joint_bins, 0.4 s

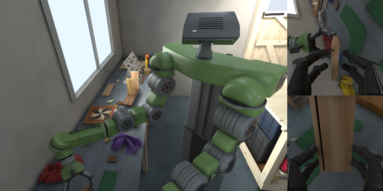R joints 10 20 60 16 79 -126 40, 611 -147 966, 0 56 -83, 100 0 -1, 72, tips 18 -45 146, 18 43 146, -18 44 146, -18 -45 146. L joints -2 19 62 16 92 -111 -47, 617 -32 1032, 0 -83 -56, -1 56 -83, 34, tips 18 25 147, 18 -25 147, -18 -25 147, -18 25 146. Torso joints 743. Base. Camera 622 387 1729, -50 -70 -51, -79 61 -5

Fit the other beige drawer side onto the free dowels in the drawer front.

128 128 128 128 128 128 128 117 128 128 128 128 128 128 128 128 128 128 128 128 112 134 106 132 114 155 114 69 128 128 128 128 128 128 128 128 128 128 128 128 128 128 128 128
